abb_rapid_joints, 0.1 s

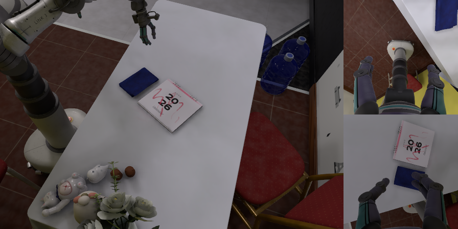R joints 112 -20 -21 42 1 -67 152, 483 -167 196, 14 -42 -90, -79 -60 16, 36, tips 0 -24 96, 8 23 97, -8 23 97. L joints 123 18 80 105 121 83 -7, 271 16 270, 0 0 -100, 0 -100 0, 83, tips 0 50 96, 8 -49 97, -8 -49 97. Torso joints 297. Camera 177 -871 868, 28 47 -84, 89 -45 5
T_ROB_R: MoveAbsJ [111.9,-19.8,-21.2,42.1,0.9,-67.5,151.7], vmax, fine, tool0;
T_ROB_R: g_MoveTo 35.6;
T_ROB_R: Set_thumb [0.0,-24.1,96.4];
T_ROB_R: Set_index [7.6,22.8,96.8];
T_ROB_R: Set_middle [-7.6,22.8,96.8];
T_ROB_L: MoveAbsJ [123.4,17.7,79.8,105.0,120.9,83.1,-7.4], vmax, fine, tool0;
T_ROB_L: g_MoveTo 83.2;
T_ROB_L: Set_thumb [0.0,50.0,96.0];
T_ROB_L: Set_index [7.6,-49.3,96.7];
T_ROB_L: Set_middle [-7.6,-49.3,96.7];
Set_torso [297.0];

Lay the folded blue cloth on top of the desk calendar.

T_ROB_R: MoveAbsJ [112.4,-19.7,-20.7,42.2,0.5,-67.7,151.6], vmax, fine, tool0;
T_ROB_R: Set_index [7.6,23.1,96.8];
T_ROB_R: Set_middle [-7.6,23.1,96.8];
T_ROB_L: MoveAbsJ [123.7,17.6,80.0,104.6,121.3,83.5,-7.7], vmax, fine, tool0;
Set_torso [281.2];
